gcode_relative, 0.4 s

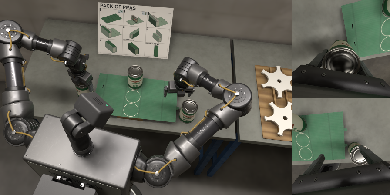R 529 -257 1028, 17 6 -98, 32 -95 0, 110. L 454 207 1008, 6 -1 -100, -28 -96 0, 82. Base. Camera -238 -262 2227, 50 10 -86, 27 -96 4

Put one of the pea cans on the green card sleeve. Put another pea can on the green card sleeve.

T1 G91 G1 X-24.6 Y-66.6 Z-2.2 A-0.1 B0.1 C-3.1 S109.9
T2 G91 G1 X26.2 Y-96.2 Z0.0 A-0.3 B-0.2 C1.4 S60.9
